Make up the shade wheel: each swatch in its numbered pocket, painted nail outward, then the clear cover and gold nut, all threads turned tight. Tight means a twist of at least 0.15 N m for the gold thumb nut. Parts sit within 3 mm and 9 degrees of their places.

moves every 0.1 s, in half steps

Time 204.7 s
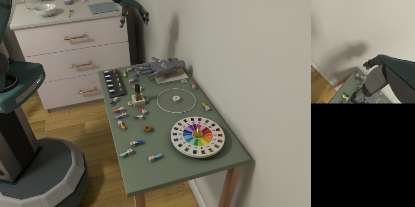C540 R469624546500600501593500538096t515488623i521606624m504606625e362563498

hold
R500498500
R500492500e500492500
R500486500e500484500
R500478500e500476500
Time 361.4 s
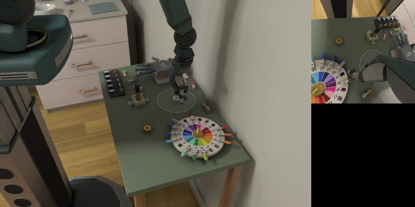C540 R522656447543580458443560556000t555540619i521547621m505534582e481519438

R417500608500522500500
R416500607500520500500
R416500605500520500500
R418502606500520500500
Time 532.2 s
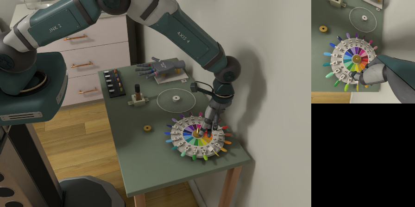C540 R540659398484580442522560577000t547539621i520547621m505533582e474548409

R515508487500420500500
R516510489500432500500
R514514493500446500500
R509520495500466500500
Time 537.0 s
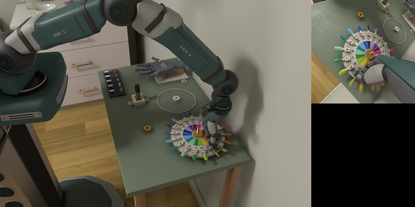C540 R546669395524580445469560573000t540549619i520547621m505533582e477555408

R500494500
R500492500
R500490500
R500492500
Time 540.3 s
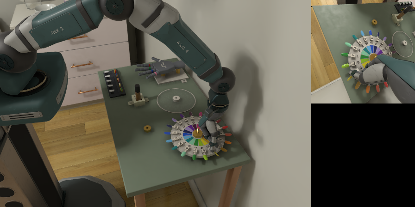C540 R546667396539580454448560561000t549541620i520547621m505533582e475552408

Rt500510496
hold
hold
Rt501501499
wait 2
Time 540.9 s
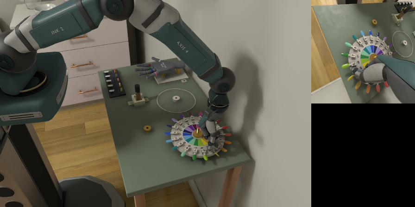C540 R546667396539580454448560561000t550551615i520547621m505533582e475552408

hold
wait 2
R500504500t500499500
R500506500
R498510499
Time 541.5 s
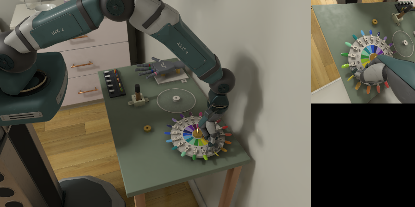C540 R546668396539580454448560561000t550550615i520547621m505533582e475552408

R498514499t500499500
R500514500
R500508500
R500506500
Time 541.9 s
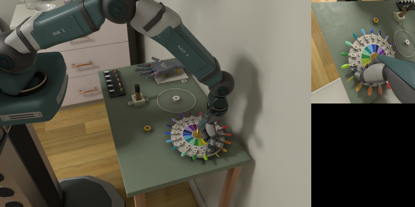C540 R546670396539580454448560561000t550550615i520547621m505533582e476554408

hold
Ri500501501
Rt500499500
Ri500502501
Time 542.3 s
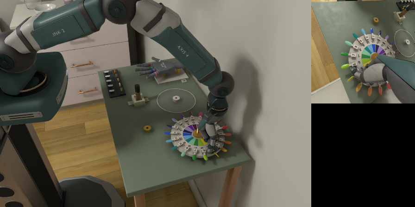C540 R546671396539580454448560561000t550549615i520546621m505533582e476554408

Ri500501500
Rt500501500
hold
Ri500502501
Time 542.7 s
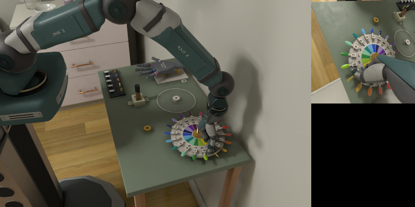C540 R546671396539580454448560561000t550550615i520546621m505533582e476554408

hold
Rt500499500
hold
Rt497500501
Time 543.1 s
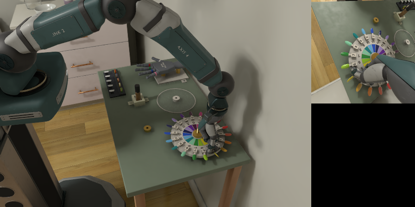C540 R546671395539580454448560561000t550549615i520547621m505533582e476554408

hold
hold
Rt497501500
Rt497500501
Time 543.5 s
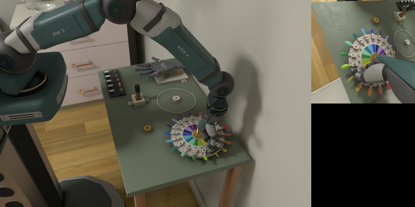C540 R546671396539580454448560561000t548550616i520547621m505533582e476554408

hold
hold
hold
hold
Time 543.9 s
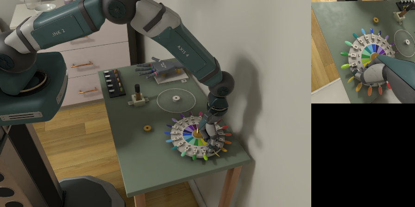C540 R546670396539580454448560561000t547549617i520547621m505533582e476554408

hold
R499502497
hold
hold
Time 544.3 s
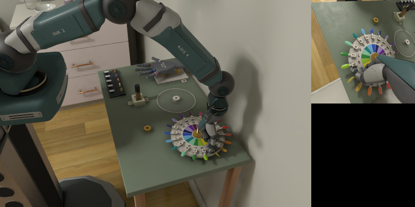C540 R546670396539580454448560561000t546549617i520546621m505533582e476554408

hold
R499500497
hold
R498498499
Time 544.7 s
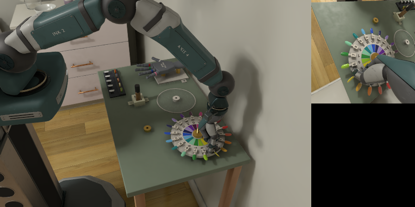C540 R546670396539580454448560561000t546550616i520546621m505533582e476554408

R498498499
R499498497
R501496498t499500500
R500496500t499500500
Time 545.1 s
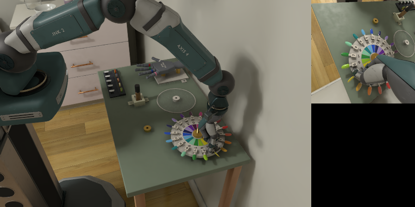C540 R546670395539580454448560561000t545549617i520547621m505533582e476553408

R500494500t499500500
R500494500
R500494500i500499500
R500494500
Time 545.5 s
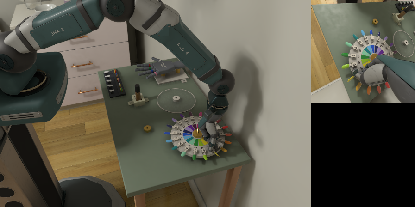C540 R546668395539580454448560561000t545550617i520548622m505533582e475552408

R500494500
R500496500
R500498500
Ri500501500
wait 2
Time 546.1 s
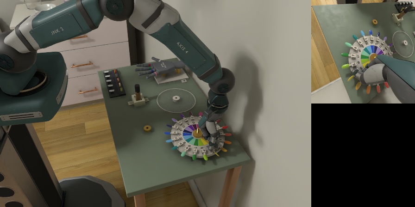C540 R546668395539580454448560561000t545548617i520547621m505533582e475552408

Ri500499500
Ri500499500
hold
hold
Rt501497501i500501500
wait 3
Ri500499500
Rt501499501
hold
hold
Rt501498501i500501500
hold
Rt501498501
hold
R500498500t503499500i501499500
R500494500500504500500
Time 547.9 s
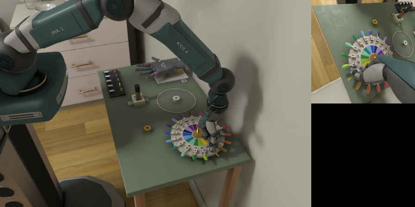C540 R546667395539580454448560561000t549543620i521548622m505533582e475552408

R500488500500510500500t502500499
R500488500500524500500
R500492500499540502500
R500496500499556502500
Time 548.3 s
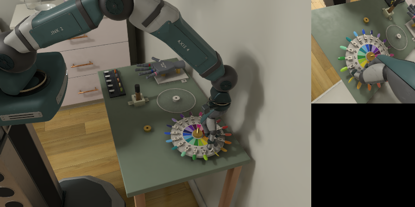C540 R545665395527580447463560571000t550543619i521547621m505533582e475552408

R501498498499568502500
R502496496499582502500
R502498496499594502500
R501500494498600504500
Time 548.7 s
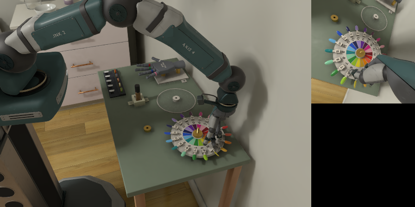C540 R544665394490580441510560579000t550544619i521547621m505533582e477556407

R500500491498604504500
R500500489497604501500
R500498489497604501500
R497500488497606503500
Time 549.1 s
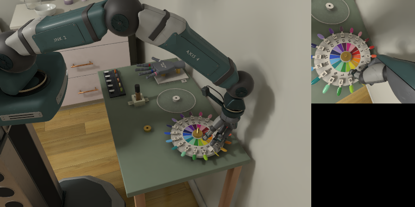C540 R543665393453578459556562555000t550544619i521547621m505533582e478560404

R495500487497606503500
R496500485495606502500
R493500486495606502500
R491502485495606502500
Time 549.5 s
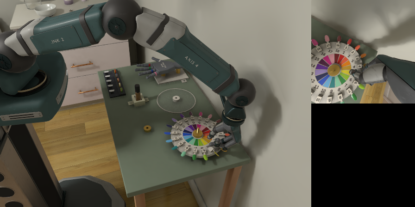C540 R541665392436576508576565491000t550544619i521547621m505533582e478560399

R489502486494604504500
R489500486494598504500
R489502491495588502500
R490502493495572502500
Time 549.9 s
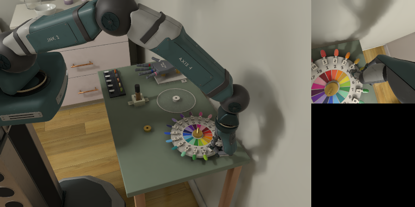C540 R539665391453576545551565443000t550544619i521547621m505533582e475556396

R492504494497556503500
R495504496497540501500
R496504498497526501500
R496506500499514502500
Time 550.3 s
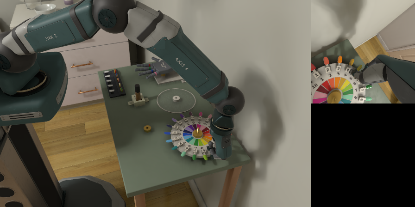C540 R538666390465576554533564431000t550544619i521547621m505533582e474554395

hold
R500504500
hold
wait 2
Rt500504499
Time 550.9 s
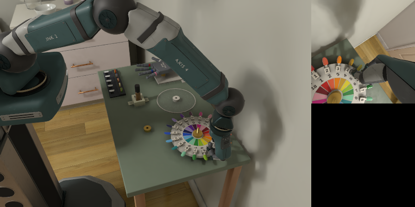C540 R538667390465576555532564431000t550544619i521547621m505533582e475554395

hold
Rt500503499
hold
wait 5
R500502500501496503500
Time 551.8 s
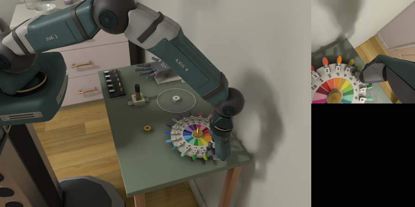C540 R538667390465576555532564431000t550547617i521547621m505533582e475554395

R499504497501494503500
R498508499501496503500
R498510499
R500510500
